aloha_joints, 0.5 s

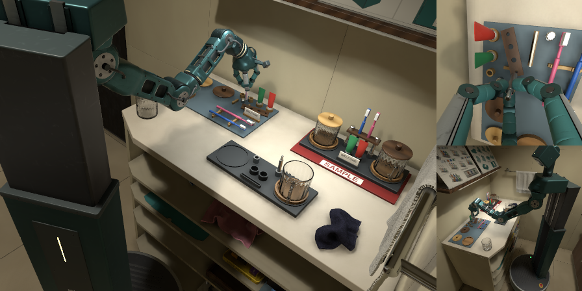R joints 26 46 77 -21 -72 -158, 618 -325 125, 17 -20 -96, -61 75 -26, 6, tips 0 -10 151, 12 7 151, -9 5 152. Torso joints 642. Base. Camera -616 -427 821, 77 12 -63, 22 -97 8
[0.461, 0.805, 1.344, -0.359, -1.249, -2.763, 0.04, 0.000, -0.010, 0.151, 0.012, 0.007, 0.151, -0.009, 0.005, 0.152, 0.642, 0.000, 0.000, 0.000]

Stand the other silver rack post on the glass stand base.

[0.621, 0.627, 1.764, -0.414, -1.541, -2.788, 0.04, 0.000, 0.006, 0.142, -0.010, -0.006, 0.136, 0.014, -0.007, 0.136, 0.642, 0.000, 0.000, 0.000]
